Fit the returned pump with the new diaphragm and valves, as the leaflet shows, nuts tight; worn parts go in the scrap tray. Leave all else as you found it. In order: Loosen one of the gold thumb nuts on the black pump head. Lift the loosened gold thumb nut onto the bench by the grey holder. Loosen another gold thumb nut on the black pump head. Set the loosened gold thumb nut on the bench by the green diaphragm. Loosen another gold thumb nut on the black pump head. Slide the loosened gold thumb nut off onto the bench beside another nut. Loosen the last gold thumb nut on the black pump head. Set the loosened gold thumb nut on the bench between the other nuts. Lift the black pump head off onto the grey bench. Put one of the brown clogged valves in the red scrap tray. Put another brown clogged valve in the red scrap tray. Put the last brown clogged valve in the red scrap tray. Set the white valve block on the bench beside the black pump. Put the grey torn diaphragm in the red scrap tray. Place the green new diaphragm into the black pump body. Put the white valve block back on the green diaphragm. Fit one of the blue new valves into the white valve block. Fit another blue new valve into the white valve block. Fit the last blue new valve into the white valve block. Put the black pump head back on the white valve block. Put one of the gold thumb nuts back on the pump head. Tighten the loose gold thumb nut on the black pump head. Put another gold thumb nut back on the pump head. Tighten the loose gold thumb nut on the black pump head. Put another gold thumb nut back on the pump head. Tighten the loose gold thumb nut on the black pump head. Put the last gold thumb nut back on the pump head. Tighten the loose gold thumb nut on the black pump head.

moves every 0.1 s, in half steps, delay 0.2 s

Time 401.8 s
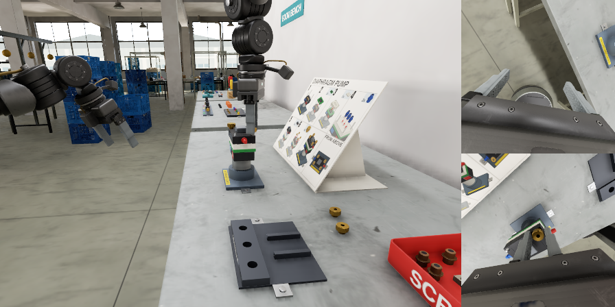C517 R510534417500600500486500401026e522427369 L421545432532591527581488443110e347521370

R500498500500468500500
hold
hold
hold
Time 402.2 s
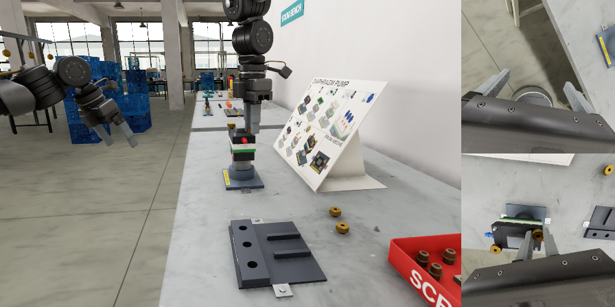C517 R510534417500600500542500409020e520424370 L420545432532591527581488443110e347521370

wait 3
R500498502
hold
hold
R500498502500550500500
R500498502500600500500
R500498502500626500500
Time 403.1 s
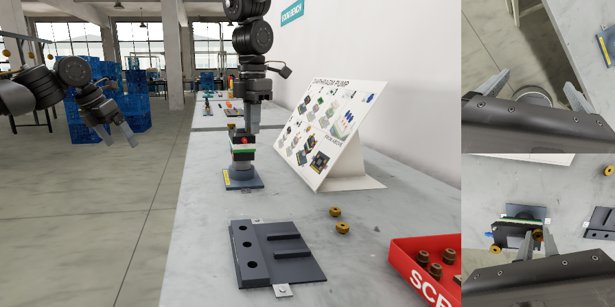C517 R510534417500600500542500409020e520424370 L421545432532591527581488443110e347521370

R500498502500628500500
R500498502500628500500
R500498502500628500500
R500498502500628500500
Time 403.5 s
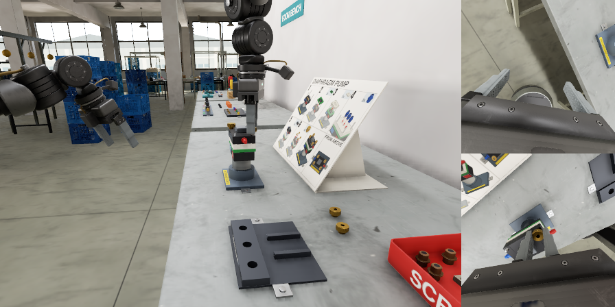C517 R510534417500600500466500406020e522429368 L421545432532591527581488443110e347521370

R500498502502628500500
R500498502502626500500
R500498502500628500500
R500498502500628500500
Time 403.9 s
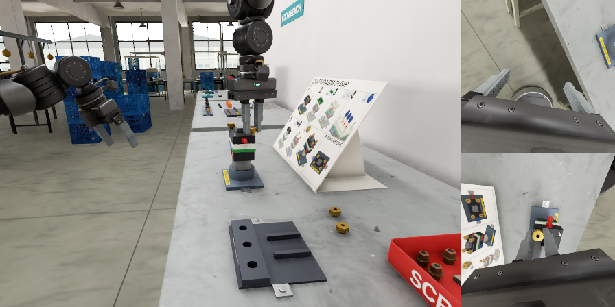C517 R510534417500600500405500468020e524436366 L421545432532591527581488443110e347521370

R500498502502628500500
R498498502502628500500e503512494
R498498502500628500500e501500496
R498498502500626500500e500496498
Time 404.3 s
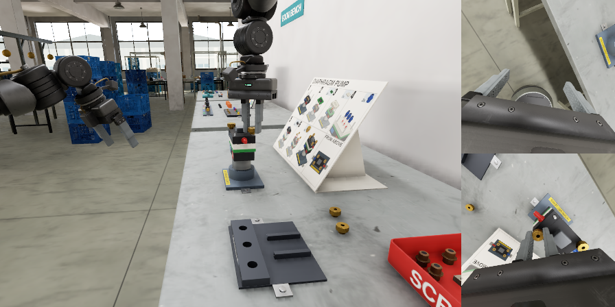C517 R510534417500600500416500554020e525442364 L421545432532591527581488443110e347521370

R498498502500626500500e500498500
R498498502500626500500e500502500
R498498502500628500500e500500500
R498498502500630500500e500502500
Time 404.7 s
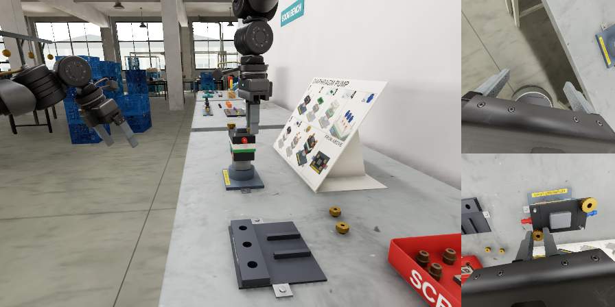C517 R510534417500600500490500599020e525442364 L421545432532591527581488443110e347521370

R498498502500628500500e500498502
R498498502500626500500e500496502
R497498504500626500500e497502504
R499498504500628500500e497500504
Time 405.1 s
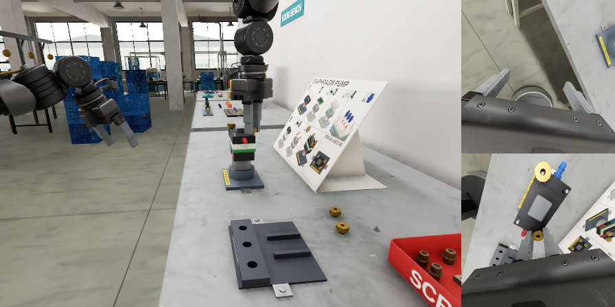C517 R510534417500600500572500569020e525442363 L421545432532591527581488443110e347521370

R499498504500626500500e497502504
R499498504500626500500e500496500
R499498504500618500510
R499498504500578500506
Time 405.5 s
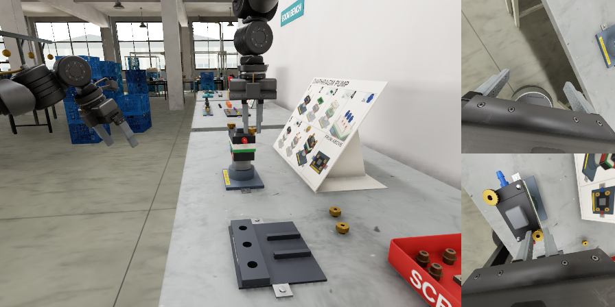C517 R510534417500600500599500487020e525443363 L421545432532591528581488443110e346521370

hold
hold
R500502500500492500500
R500502500500450500500
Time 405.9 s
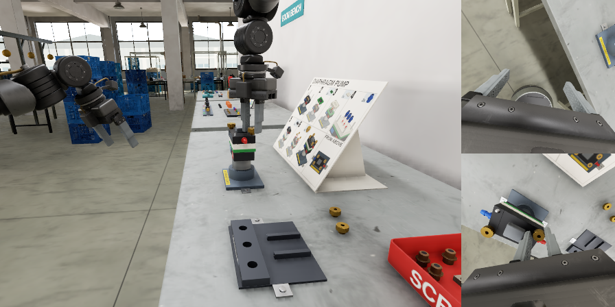C517 R510534417500600500577500436026e525444363 L421545432532591527581488443110e347521370

R500502500500404500500e499476508
R500500500500378500500
R500498498500374500500
R498498500502372500500
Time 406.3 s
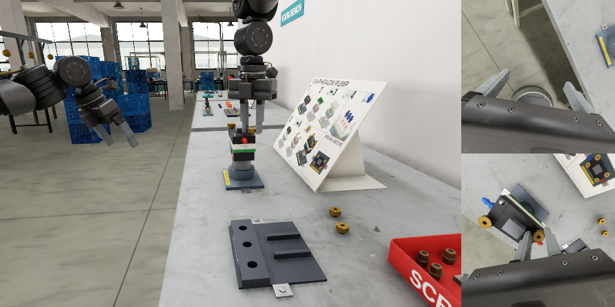C517 R510535417500600500593500465026e525442364 L421545432532591527581488443110e347521370

R498500500500372500500e494468511
R500500500500372500500
R500498500500372500500
R500498498500372500500
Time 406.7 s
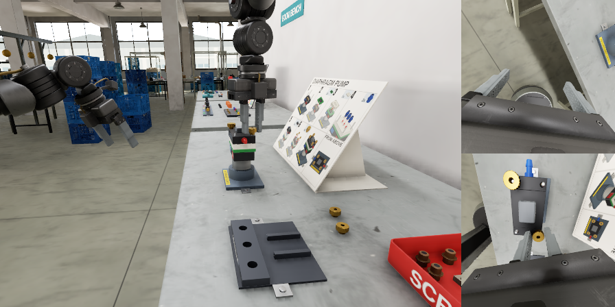C517 R510534417500600500586500551026e524436366 L421545432532591527581488443110e347521370

R500498500500372500500e488466510
R500500500500372500500
R500500500500374500500e492482509
R500500500500374500500e500498500 Le500500500
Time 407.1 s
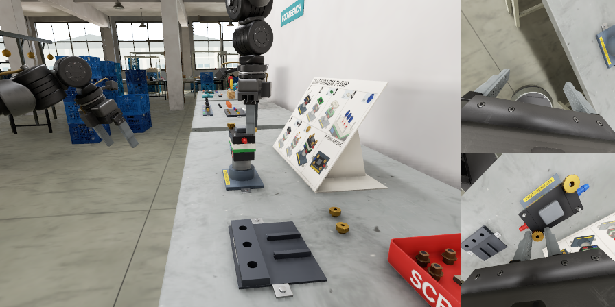C517 R510534417500600500513500599026e522430368 L421545432532591527581488443110e346521370

R493500495500372502500e505504497
R498496498502374500500e505500497
R498502498500372500500e500502502
R500500502500372500500e499502504
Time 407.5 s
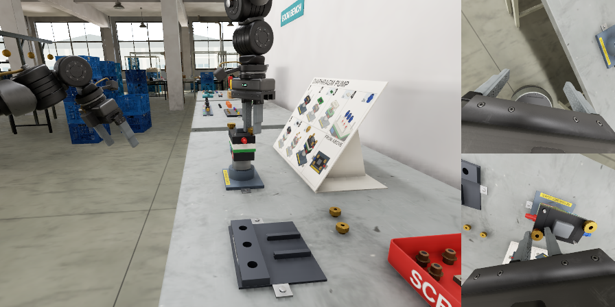C517 R510534417500600500431500573026e522428369 L421545433532591527581488443110e347521370

R502500502500374500500e502504500
R500500502500374500500e502500498
R500500498500374500500e500496500 Le500502500
R500498498500374500500e500496502
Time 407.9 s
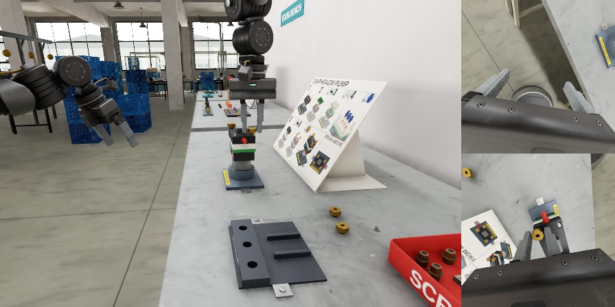C517 R510534417500600500400500491026e522428369 L421545432532591527581488443110e346521370

R500496500500374500500e500498500
R498504500500372500500
R500500502500372500500
R500500500500372500500
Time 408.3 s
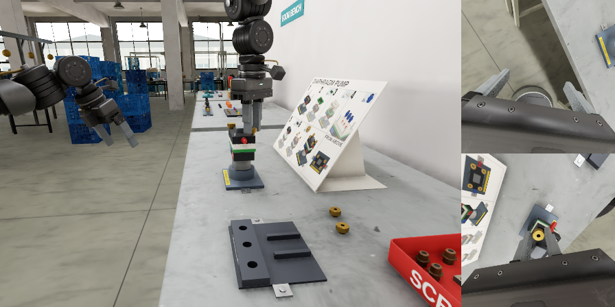C517 R510534417500600500444500417026e521428369 L421545432532591527581488443110e347521370

R498500498500380500474
R500498500500422500500
R493498495
hold
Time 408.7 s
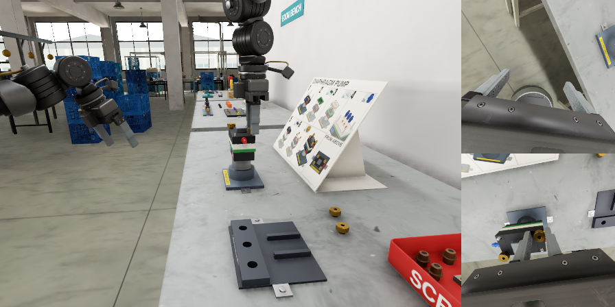C517 R511534418501600501529500404027e519423371 L421545433532591527581488443110e347521370

R496496501500500502500
hold
hold
hold
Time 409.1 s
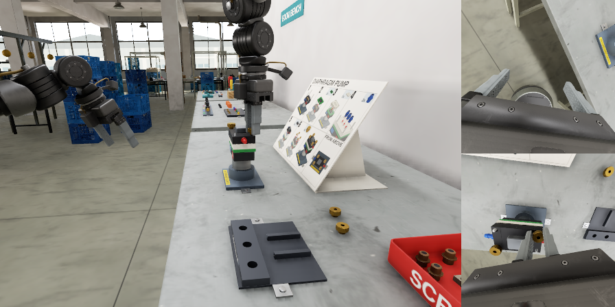C517 R511535417500600500542500409020e518422372 L421545432532591527581488443110e347521370

R496496501500552500500
R496496501500602500500
R496496501500626500500
R496496501500628500500
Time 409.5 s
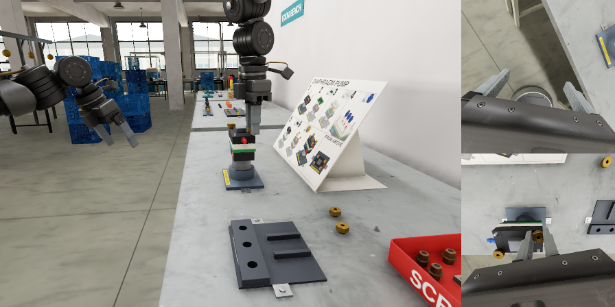C517 R511535417500600500522500402020e519423371 L421545432532591527581488443110e347521370

R495496503502630500500
R495496503502632500500
R495496503502630500500
R497496506502630500500
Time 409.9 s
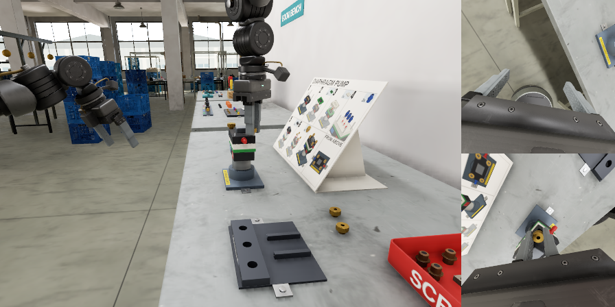C517 R511535417500600499438500422020e522429368 L421545432532591527581488443110e347521370

R497496506502628500500
R497496506502630500500
R499496506502630500500
R499494506502630500500
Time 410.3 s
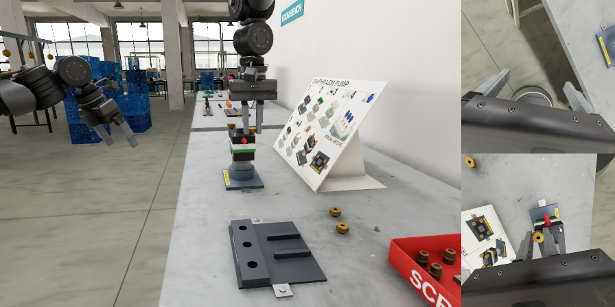C517 R510535416500600499400500500020e524436366 L421545432532591527581488443110e347521370

R501494506502630498500
R501494506500632498500e499512494
R501494504500632498500e498500500
R501494504500632498500e497494504
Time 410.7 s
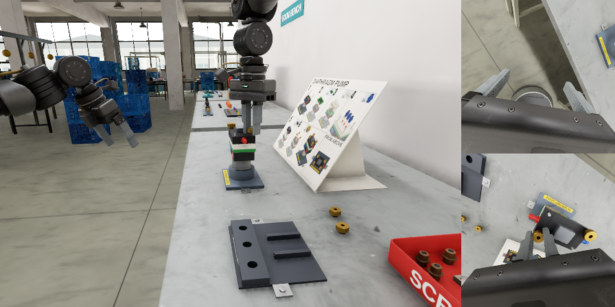C517 R510535417500600500437500578020e525442364 L421545432532591527581488443110e347521370

R501494504500630498500e500496500
R502494502500628498500e500498500
R502494502500630500500e500498502
R502494500500630500500e502494498
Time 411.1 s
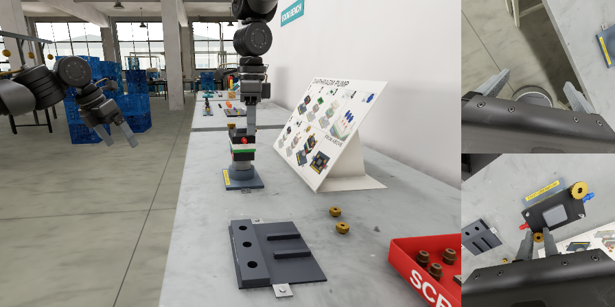C517 R510535417500600500522500598020e525443364 L421545432532591527581488443110e346521370

R502494500500628500500e502494500
R502494500500626500500e502496498
R500494500500628500500e500500500
R500494498500628500500e499498504
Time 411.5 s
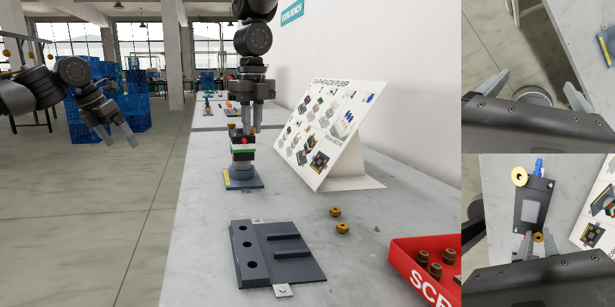C517 R510535417500600500591500542020e525442364 L421545433532591527581488443110e346521370

R500494498500628500500
R498494498500618500510e500512498
R498494500500578500506
R498494500500532500500
